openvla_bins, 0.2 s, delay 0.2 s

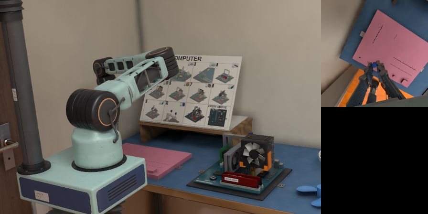R -184 120 1986, 8 96 27, 98 -13 17, 14. Base. Camera 726, -8 -96 -27

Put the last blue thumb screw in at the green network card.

168 119 120 123 84 115 17 128 128 128
